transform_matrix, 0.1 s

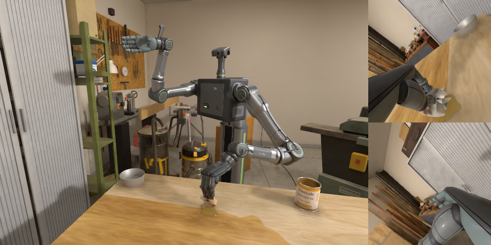R 709 59 843, 59 79 -17, 80 -60 3, 114, tips 18 -13 147, 25 124 148, 5 125 149, -15 125 145, -33 123 122. L 562 489 140, 27 14 -95, -94 25 -23, 0, tips 18 -47 149, 25 -63 150, 5 -61 149, -15 -57 145, -33 -60 130. Camera 1068 1073 645, -53 -82 -22, -84 54 0
right matrix: 0.081 0.801 0.593 0.709 0.150 -0.598 0.787 0.059 0.985 0.025 -0.169 0.843; gripper: 0.114; thumb: 0.018 -0.013 0.147; index: 0.025 0.124 0.148; middle: 0.005 0.125 0.149; ring: -0.015 0.125 0.145; little: -0.033 0.123 0.122
left matrix: -0.203 -0.940 0.273 0.562 -0.959 0.247 0.139 0.489 -0.198 -0.234 -0.952 0.140; gripper: 0.000; thumb: 0.018 -0.047 0.149; index: 0.025 -0.063 0.150; middle: 0.005 -0.061 0.149; ring: -0.015 -0.057 0.145; little: -0.033 -0.060 0.130

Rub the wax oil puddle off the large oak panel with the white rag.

right matrix: 0.080 0.801 0.593 0.709 0.149 -0.598 0.788 0.059 0.986 0.026 -0.167 0.843
left matrix: -0.210 -0.936 0.281 0.562 -0.957 0.256 0.138 0.490 -0.201 -0.240 -0.950 0.107; thumb: 0.024 -0.091 0.125; index: 0.023 -0.036 0.137; middle: 0.006 -0.049 0.143
